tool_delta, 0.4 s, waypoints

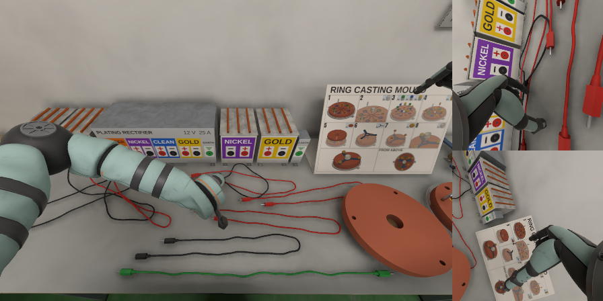R 409 166 288, 27 96 11, -36 0 93, 61, tips 13 -11 103, 13 89 104, 5 37 63. L -53 490 300, -38 90 22, -52 0 -86, 40, tips 14 -3 103, 15 -75 105, 5 -37 62. Base. Head 0 34. Camera 508, 0 72 70, 100 0 0

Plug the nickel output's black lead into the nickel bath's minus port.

R500499499500500500499t500500500i500500500m500500501 L486497469500500500508t499505500i498494499m500500500 B500500500
